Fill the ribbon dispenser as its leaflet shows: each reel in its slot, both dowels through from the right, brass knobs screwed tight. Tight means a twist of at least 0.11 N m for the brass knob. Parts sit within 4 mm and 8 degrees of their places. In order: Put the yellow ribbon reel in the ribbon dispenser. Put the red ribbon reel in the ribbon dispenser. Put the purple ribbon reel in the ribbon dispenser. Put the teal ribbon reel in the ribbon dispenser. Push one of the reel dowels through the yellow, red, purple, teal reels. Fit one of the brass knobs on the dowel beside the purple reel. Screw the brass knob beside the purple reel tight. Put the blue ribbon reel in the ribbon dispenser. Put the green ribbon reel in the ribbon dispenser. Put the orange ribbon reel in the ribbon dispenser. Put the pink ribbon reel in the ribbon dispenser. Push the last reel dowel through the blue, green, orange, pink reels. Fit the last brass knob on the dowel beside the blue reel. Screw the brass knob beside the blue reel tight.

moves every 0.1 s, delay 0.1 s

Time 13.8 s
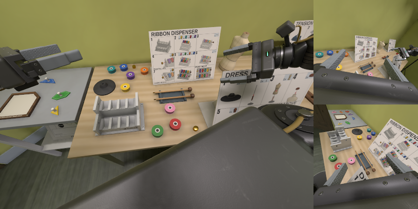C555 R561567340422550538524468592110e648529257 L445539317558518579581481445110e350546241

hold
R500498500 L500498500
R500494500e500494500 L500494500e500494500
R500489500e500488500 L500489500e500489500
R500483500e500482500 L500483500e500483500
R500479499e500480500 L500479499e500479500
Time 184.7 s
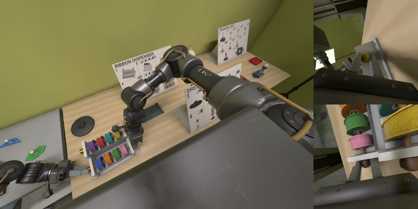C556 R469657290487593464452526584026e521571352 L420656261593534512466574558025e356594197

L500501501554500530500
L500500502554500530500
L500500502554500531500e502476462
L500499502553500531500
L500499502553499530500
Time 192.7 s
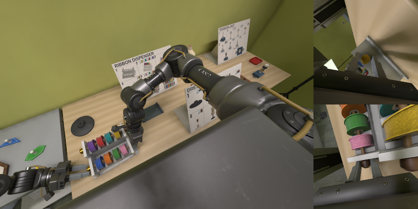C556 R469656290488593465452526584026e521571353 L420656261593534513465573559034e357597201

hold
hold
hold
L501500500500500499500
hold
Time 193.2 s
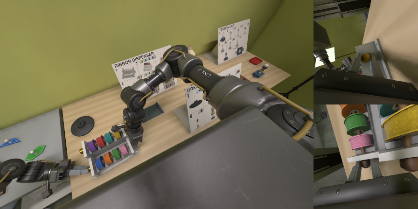C555 R469656290488593465452526584026e521571353 L420655262597525506475586543025e358599206

L501499500
hold
hold
hold
L501501500521500512500
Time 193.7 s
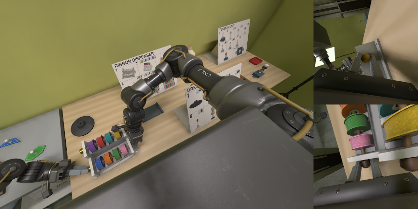C555 R469656290487593465452526584026e521571353 L420655262597525506475587543025e358599206

L501502500543500524500
L500501501553500530500
L500501501554500531500
L500500502554500531500
L500499502553500531500
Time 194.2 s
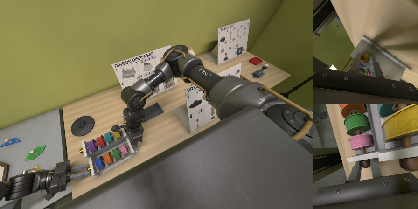C555 R469656291487593465452525584026e521571353 L420656262582547532452529583025e356589186

L500499503553500531500
L500498502554500531500e511500476
L500498502554500531500
L500498501550500529514
L501499500533499519509
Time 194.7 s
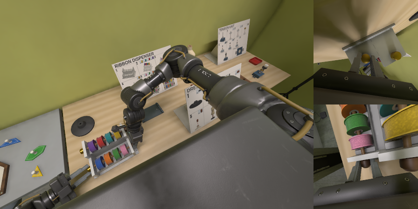C555 R469657290488593465452526584026e521571353 L419656263557535574465428560025e360585171

hold
hold
L500500500497500498500
L500501500479501488500
L500501499460501476500
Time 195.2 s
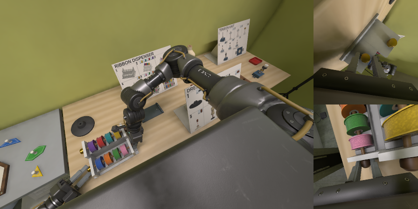C556 R469657290487593465452526584026e521571353 L419655263552522583477410538034e364591168

L500502499449501471500
L501502498447501470500
L500501497445501470500
L500501497445501470500
L500500498445501470500
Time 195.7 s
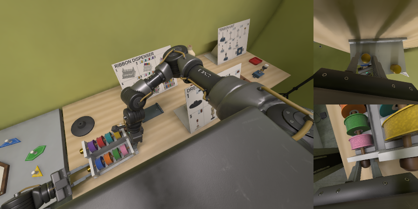C555 R469657290487593465452526584026e521571353 L420656262574549547450494586034e356586181

L501499498445501469500
L501498498445501469500
L501497499449501470478
L501497500467501480500
L501498501486501492500
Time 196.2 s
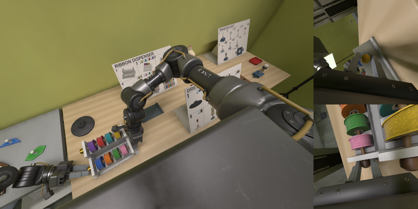C556 R469657290487593465452526584026e521571352 L420656261596527508472583548028e358599205

hold
L501500500503500502500
L501501500521500512500
L501502500540500523500e491476456
L501501501551500529500
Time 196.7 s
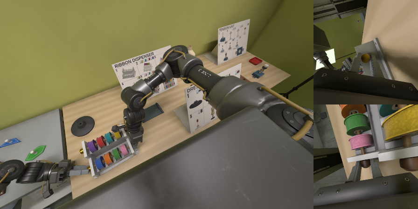C556 R469657290488593464452526584026e521571352 L420656262595530509470579553025e358598202

L501501501553500530500
L500500502553500530500
L500499502553500530500
L500499503554500531500
L500498502554500531500
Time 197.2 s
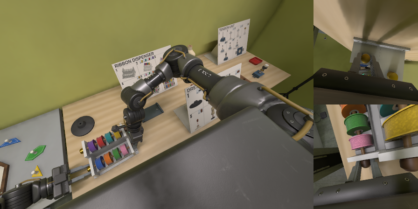C555 R469656290488593465452526584026e521571353 L420656263569548554451476584025e357583175

L500498502554500531500
L500498501551499529514
L501499500533499519509
hold
L501501500503500501500
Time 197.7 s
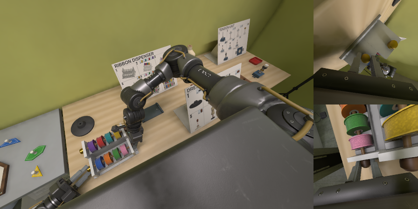C555 R469656291487593465452525584026e521571353 L419655263552522583478410537039e365591167

L500501500
hold
L500500499496500498500
L501500499479500488500
L501501500460501477500
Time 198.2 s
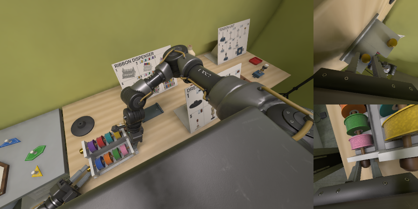C555 R469656290487593465452526584026e521571353 L419655263552522582477410538034e365591167

L500501499449501471500
L500501498447501470500
L500501497446500469500
L500501497446501469500e492513538
L500500498445501470500
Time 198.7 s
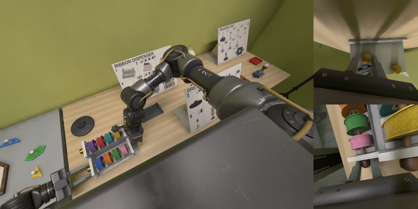C556 R469656290487593465452526584026e521571353 L420656263571548552450483585034e357584177

L500499499446502470500
L501498498446501469500
L502497499449501471478
L502497501467501481500
hold
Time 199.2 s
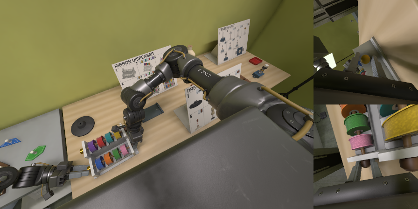C556 R469657290487593465452526584026e521571353 L420656261595531510469579553034e357597201

hold
hold
L500500500
hold
hold
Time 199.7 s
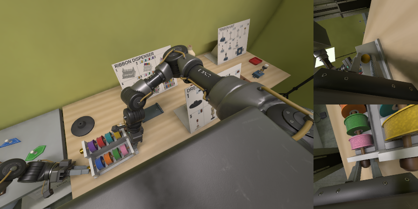C555 R469657290487593465452526584026e521571353 L420655262597525506475587543025e358599206

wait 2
L500501500521500511500
L500502500542500524500
L500501501552500530500
L499500501554500531500
L499499502554500530500
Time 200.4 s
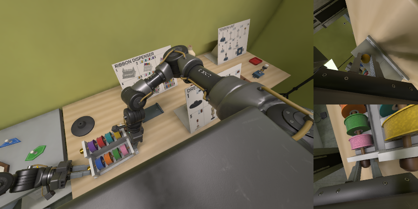C555 R469657291487593464452526584026e521571353 L420656262587544522456549576025e356592192

L499498502554500530500e502475461
L499498502553500530500
L500497502553499530500
L500497501554499531500
L501497500551499529514
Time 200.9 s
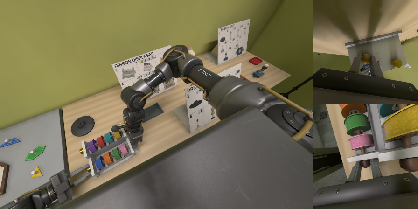C556 R469656290487593465452526584026e521571353 L419656263562541567458446573025e359584173

L501499500534499520509
hold
L500500500
L500500499497501498500
L500501499479501487500
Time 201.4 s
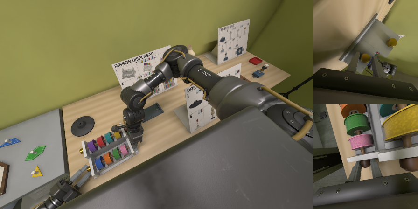C556 R469656290487593465452525584026e521571353 L419655263552521583478409536034e365591167

L501501499460501476500
L501501499449500471500
L500501498447501471500
L499501498447501471500
L500500498446501470500
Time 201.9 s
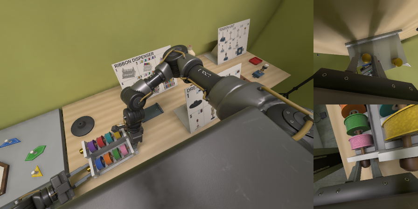C556 R469656290487593465452525584026e521571353 L420656263566545560453463580034e358583174

L501500497445501469500
L501499498445501469500
L501499499446501469500
L502497499450501471478
L502497500467501480500
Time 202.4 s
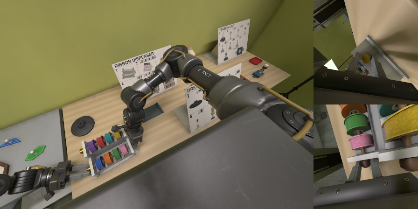C556 R469656290487593465452525584026e521571353 L420656261591538516461565566034e357595195

L501498501486501492500
hold
hold
hold
L501500500504500502500
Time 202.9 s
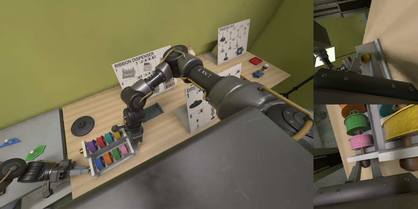C556 R469656290487593465452526584026e521571353 L420655262597525506475587543025e359600206

L501501500522500512500e494486477
L501501500541500523500
L500501501551500529500
L499500502553500530500
L499499502554500531500
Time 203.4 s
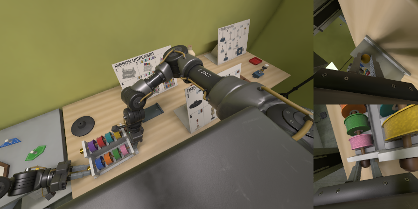C555 R469657291487593465452525584026e521571353 L420656262585546527454539580025e356592192

L499498502553500530500
L499498502554500531500
L499497502554500531500
L500497501554500531500
L500497500550500529500e519524484
